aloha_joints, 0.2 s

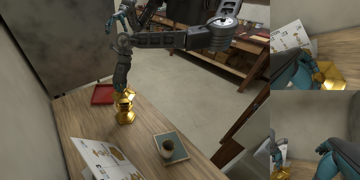R joints 14 28 -17 137 29 -73 55, 488 -94 425, 25 60 -76, 96 -8 26, 96, tips 15 -12 123, 21 106 124, 4 106 125, -13 107 122. L joints 76 33 -86 80 57 -82 86, 628 177 255, -21 -15 -97, -79 -56 26, 21, tips 13 -28 124, 24 -64 125, 6 -64 125, -10 -42 56. Torso joints 529. Camera 847 652 690, -40 -63 -66, -84 55 -2
[1.325, 0.570, -1.509, 1.401, 0.994, -1.429, 1.503, 0.22, 0.013, -0.028, 0.124, 0.024, -0.064, 0.125, 0.006, -0.064, 0.125, -0.010, -0.042, 0.056, 0.246, 0.483, -0.292, 2.395, 0.499, -1.273, 0.957, 1.00, 0.015, -0.012, 0.123, 0.021, 0.106, 0.124, 0.004, 0.106, 0.125, -0.013, 0.107, 0.122, 0.529]

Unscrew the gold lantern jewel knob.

[1.309, 0.476, -1.471, 1.295, 0.998, -1.636, 1.973, 0.07, 0.019, -0.042, 0.120, 0.023, -0.058, 0.124, 0.006, -0.059, 0.123, -0.010, -0.043, 0.056, 0.244, 0.484, -0.291, 2.393, 0.499, -1.269, 0.955, 1.00, 0.015, -0.012, 0.123, 0.021, 0.106, 0.124, 0.004, 0.106, 0.125, -0.013, 0.107, 0.122, 0.530]
